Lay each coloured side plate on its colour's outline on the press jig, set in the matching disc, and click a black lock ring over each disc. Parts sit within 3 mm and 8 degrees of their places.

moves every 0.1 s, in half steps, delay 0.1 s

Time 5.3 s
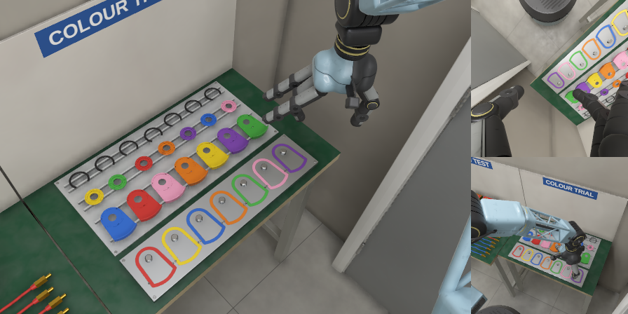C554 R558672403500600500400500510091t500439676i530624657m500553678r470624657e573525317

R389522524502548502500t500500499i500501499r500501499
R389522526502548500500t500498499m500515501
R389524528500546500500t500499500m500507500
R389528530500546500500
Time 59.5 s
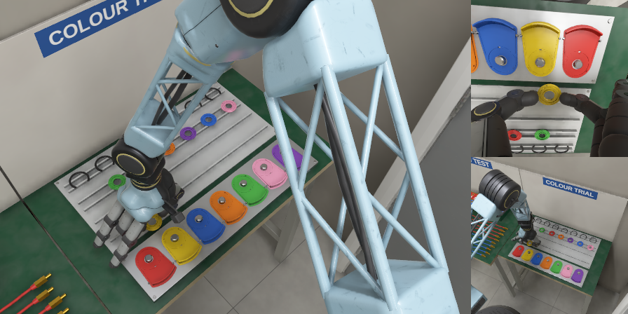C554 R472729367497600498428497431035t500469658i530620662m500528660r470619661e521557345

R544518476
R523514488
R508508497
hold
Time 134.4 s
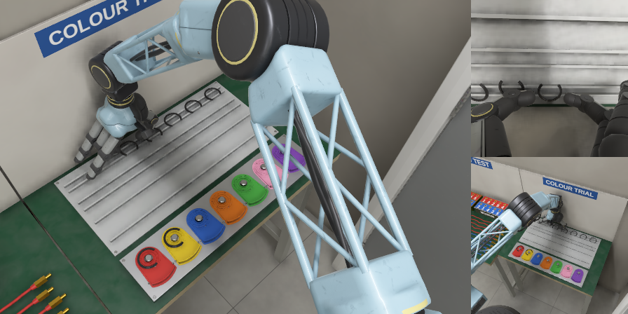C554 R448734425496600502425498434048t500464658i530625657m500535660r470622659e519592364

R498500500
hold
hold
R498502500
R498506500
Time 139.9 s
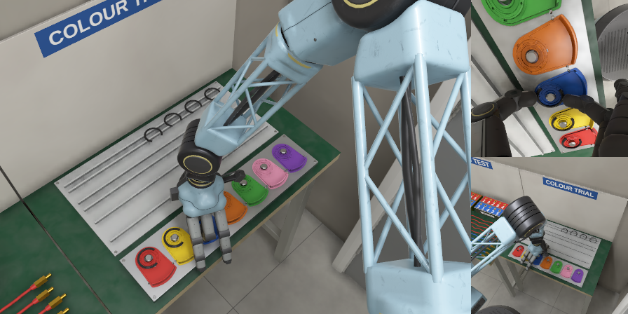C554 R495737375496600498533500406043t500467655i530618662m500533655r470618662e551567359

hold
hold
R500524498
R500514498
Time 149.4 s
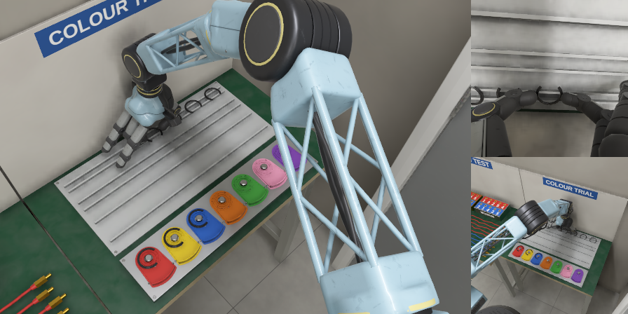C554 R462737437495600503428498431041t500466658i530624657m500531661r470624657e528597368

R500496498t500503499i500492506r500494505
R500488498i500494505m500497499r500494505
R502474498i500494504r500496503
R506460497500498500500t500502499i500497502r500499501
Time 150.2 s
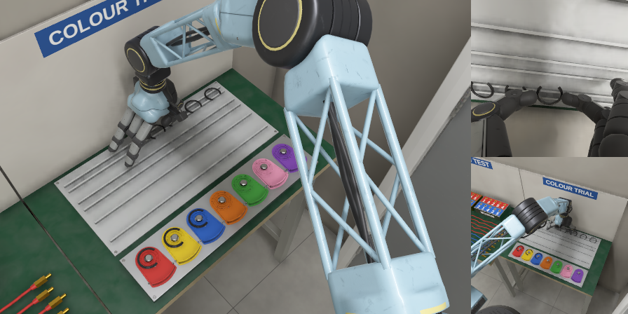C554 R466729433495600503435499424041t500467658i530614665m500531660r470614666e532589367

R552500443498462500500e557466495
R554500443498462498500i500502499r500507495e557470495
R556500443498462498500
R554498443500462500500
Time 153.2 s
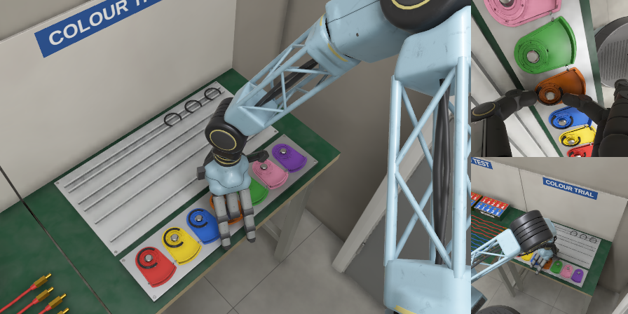C554 R509736388497600498534499406042t500467657i530619662m500532659r470619662e566569360

R500530498
R500532498
R500536498
R500536498
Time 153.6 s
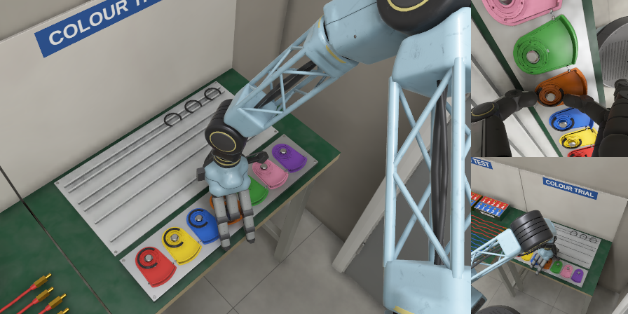C554 R509737388497600498534499406043t500467655i530619662m500533656r470619662e566570361

hold
hold
R502524498
R502514498
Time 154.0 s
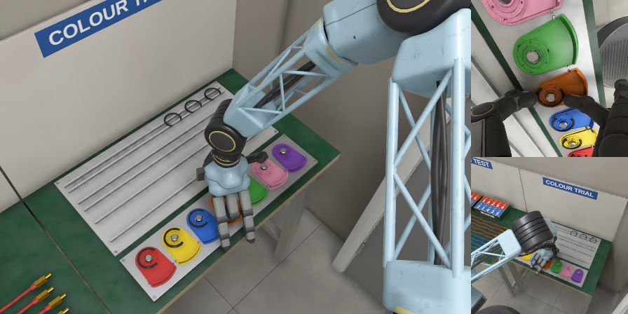C554 R509737388497600498534499406043t500467654i530619662m500533655r470619662e566571361

R500502498
R500492498e506494497
R500490498
R500490500
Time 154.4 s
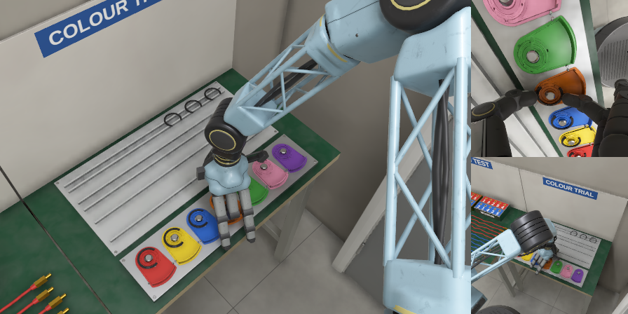C554 R509736387497600498534499406041t500467657i530619662m500532659r470619662e566570360

R500492500
hold
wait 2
R500504500
R500508500t500501500m500498499
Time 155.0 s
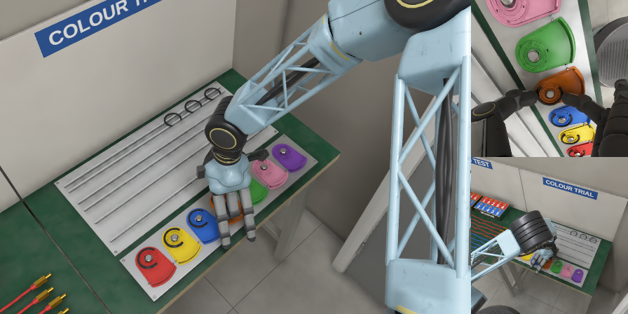C554 R509735387497600498534499406041t500467658i530619662m500532660r470619662e567569360

Rm500499500
Rt500499500m500501500
hold
R500500500t500498500m500502500
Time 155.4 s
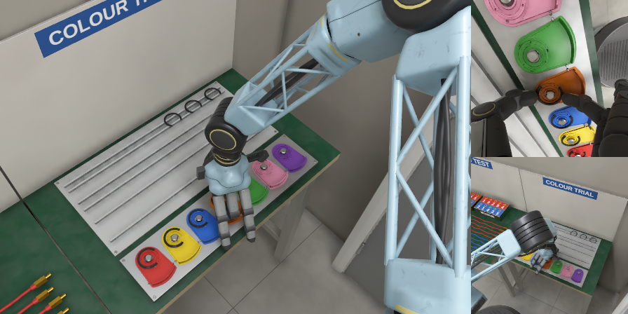C554 R509736387497600498534499406041t500467658i530619662m500532660r470619662e567569360

Rt500497500m500502500r500501499
Rt500497500i500503497m500502500r500503497
Ri500504496r500504496
Ri500504496r500504496
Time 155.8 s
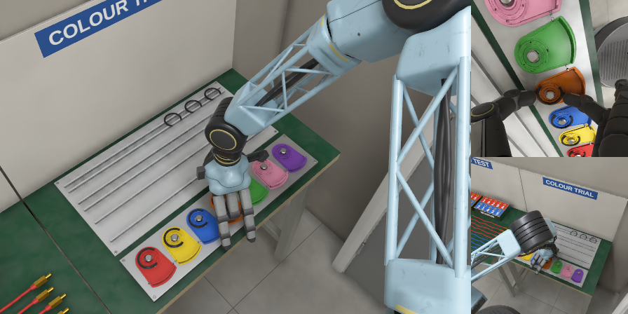C554 R509736387497600498534499406046t500464658i530620661m500534660r470620661e567569360

Ri500503497r500503497
R500498500r500502498
R500492500i500502499
R500484500i500501500
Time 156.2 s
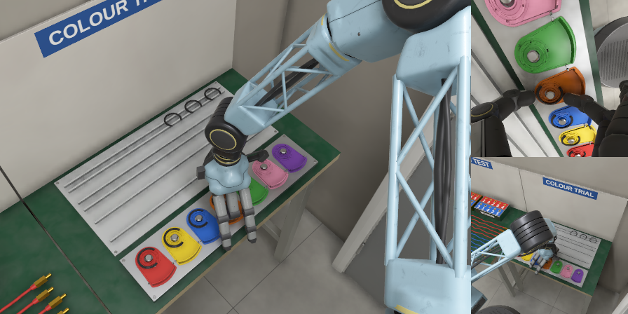C554 R509735387497600498534499406047t500464658i530624657m500534660r470624657e567569360

R498472504500502500500r500501500
R495466512500506500500
R485474527500514500500
R474488544500522500500
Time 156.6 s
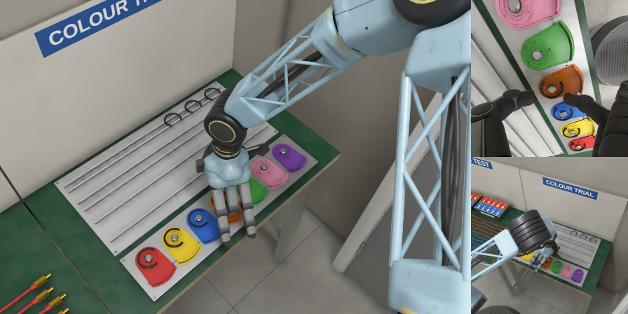C554 R508730389497600498531499405047t500464658i530625657m500534660r470626656e568566358

R464498559500530500500
R461500569500536500500
R461500573500538502500
R461500575500538502500
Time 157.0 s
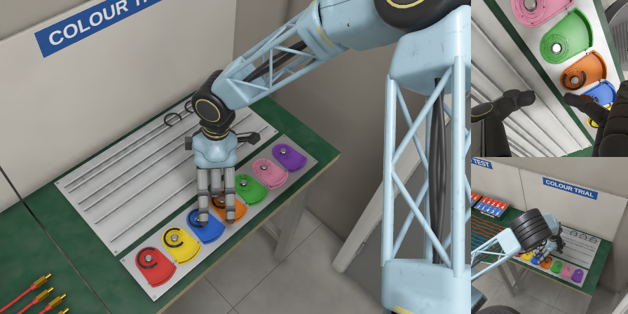C554 R501729401497600498509499400047t500464658i530625657m500534660r470625657e565569360

R461500575500536500500
R459500572502536500500
R459500572502536500500
R459500572502538502500
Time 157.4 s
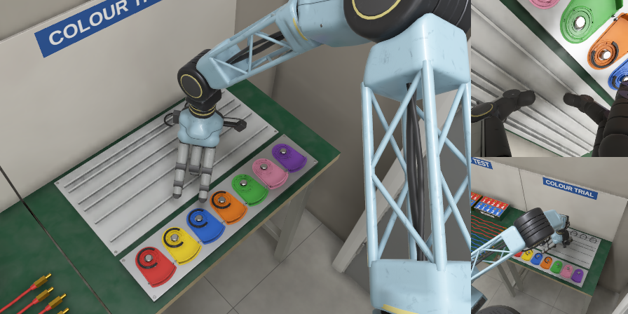C554 R493729416496600499483498401047t500464658i530625657m500534660r470625657e558576364

R461500573502538502500
R459500572502536500500e464540515
R461500573500536500500e462546516
R459500574500536500500e456546514
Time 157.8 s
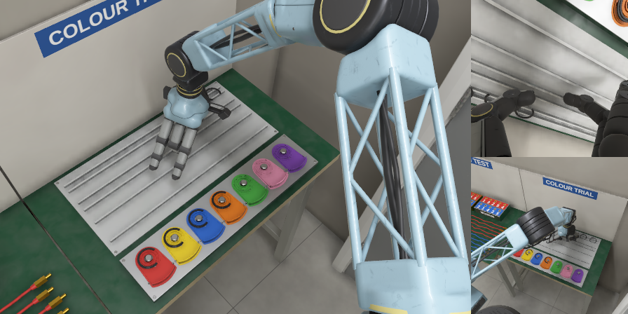C554 R485729431495600500458498409047t500464658i530625657m500534660r470625657e551584367

R461504575502538500500
R459510568502536500500
R468518557502530500500
R476524546502522500500
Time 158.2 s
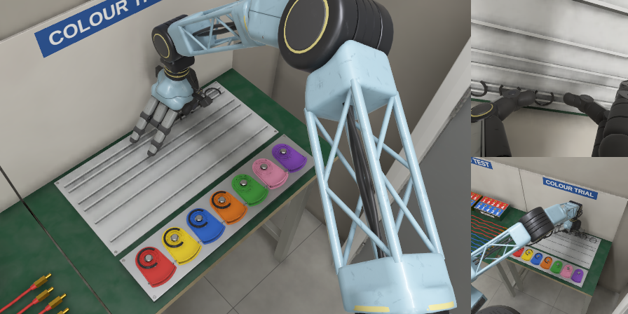C554 R477730445495600501436498423047t500464658i530625657m500534660r470625657e541594370

R485520527502512500500
R495514512502506500500
hold
R500502498
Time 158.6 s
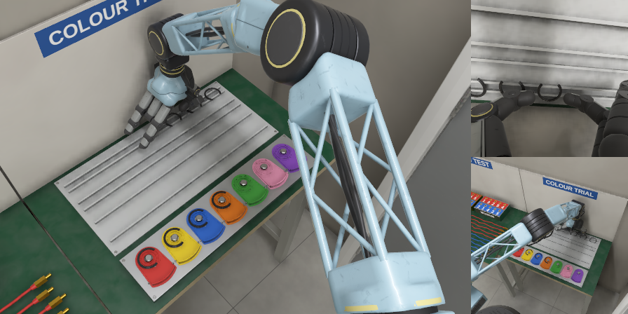C554 R474734450495600502430498429047t500464658i530625657m500534660r470625657e536602371

hold
R500500500
hold
R500502500
R498506500
R498510502
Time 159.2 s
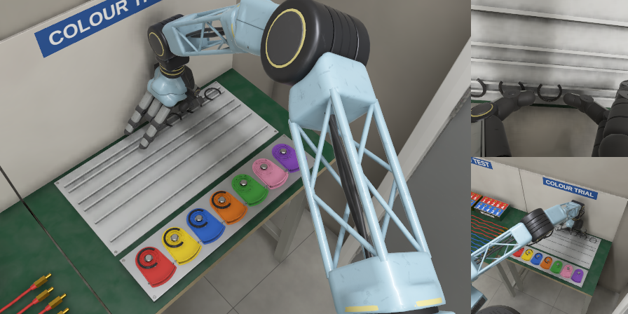C554 R474734450495600502430498429047t500464658i530625657m500534660r470625657e536602371

R500512502
R500512500t500503500m500497500
R500508500t500504500m500495500
R500504500
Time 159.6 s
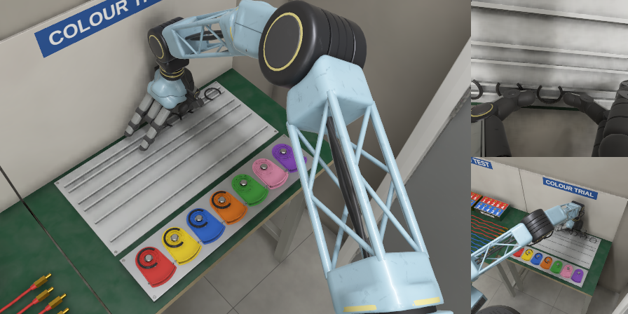C554 R474737451495600502430498429047t500464658i530625657m500534660r470625657e536604372

Rt500504500m500495500
Rt500502500m500499500
Rt500503499i500498502m500496498r500497502
Ri500494505r500494505
Rt500503499i500493506r500493506
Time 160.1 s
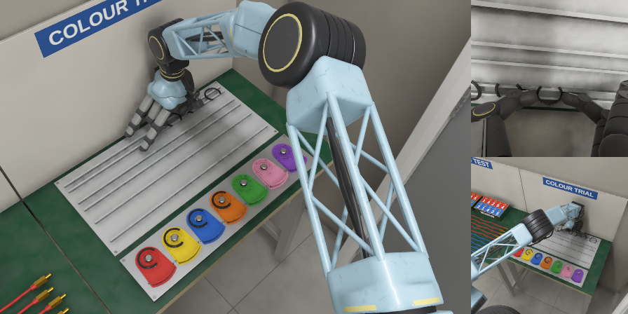C554 R474737451495600502430498429041t500467658i530624657m500531660r470624658e536604372

R500492500i500494505m500496499r500492506
R500482498i500496503m500497499
R502466496500498500500t500502499i500498501r500497502
R509458491500494500500r500499500
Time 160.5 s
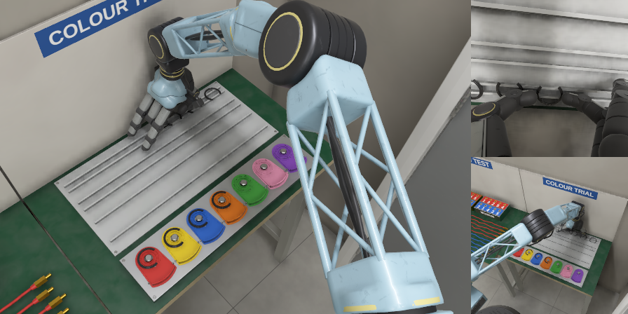C554 R474736451495600502430498429041t500467658i530617664m500531660r470614665e536603372

R522466478500486500500i500499500r500501499
R536482463500476500500i500500499r500502499
R547496450500470500500i500501499m500498499r500503498
R551498445500466500500i500502499
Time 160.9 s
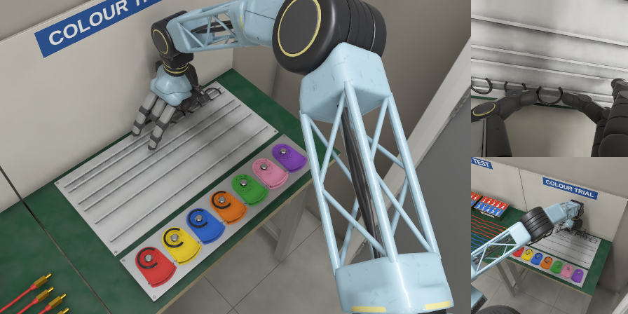C554 R478729446495600502437499422041t500467658i530615664m500531660r470615665e541595370

R556498443500464500500i500502499r500502499
R556500441498462500500
R558500441498462498500i500501499r500501499e561470490
R556500441498462498500r500503498
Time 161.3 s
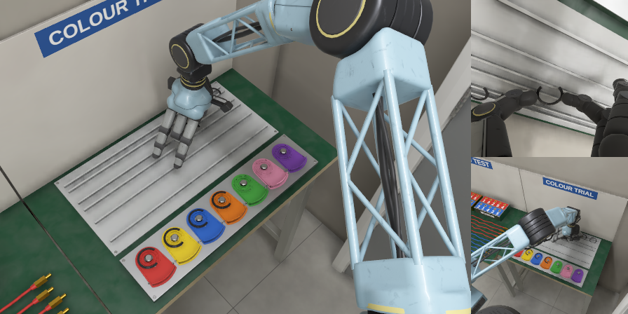C554 R489729435495600501458499409041t500467658i530617663m500532660r470618663e552586368

R556500441500464500500
R556500443500464500500
R556500441498464500500
R556500441498462498500
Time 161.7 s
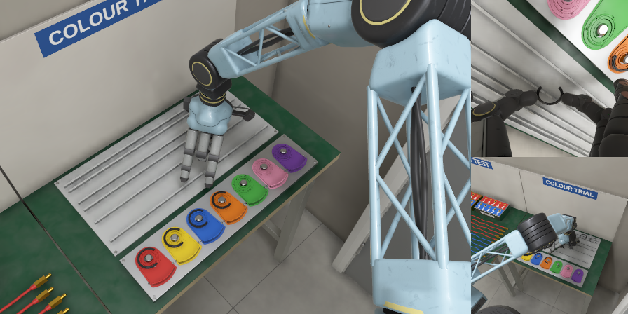C554 R500729423495600501484500401041t500467658i530618662m500532660r470619662e563579365

R558500441498462498500
R556500441498464500500
R556502443498464500500
R553504445500466500500
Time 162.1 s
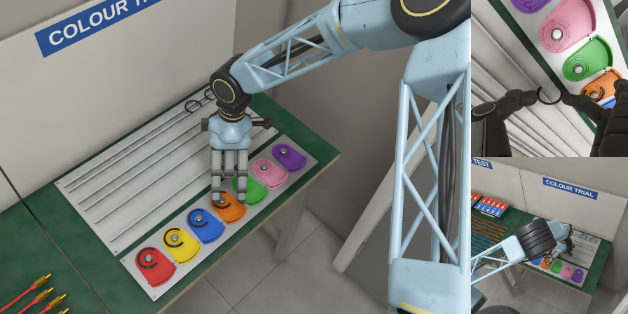C554 R512729411496600499510499401041t500467658i530618662m500532660r470619662e573574361

R545512452500470498500
R534518463500478498500
R518518480498486500500
R509512491498494500500
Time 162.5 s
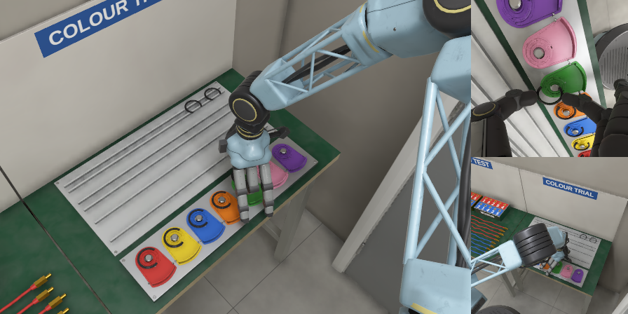C554 R521731401497600499531500405041t500467658i530618662m500532660r470619662e579571359

R504504498
hold
hold
hold
